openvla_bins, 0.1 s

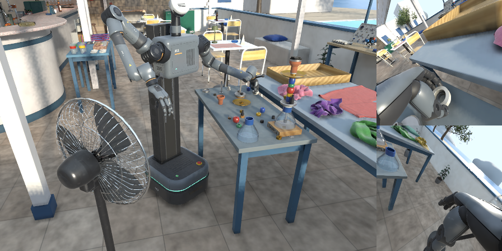R -132 -85 1406, 1 89 45, 68 32 -66, 96, tips 17 -13 122, 29 106 123, 6 107 125, -18 107 121. L 558 -286 2186, 15 90 41, -31 43 -85, 44, tips 16 -17 123, 26 -77 125, 6 -77 124, -13 -40 62. Base. Camera 1492, -1 -89 -45

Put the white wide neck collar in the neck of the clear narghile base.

128 128 128 128 128 128 255 128 128 128 128 128 128 128 128 128 128 128 128 124 134 111 128 139 133 77 128 128 128 128 128 128 128 128 128 128 128 127 128 128 128
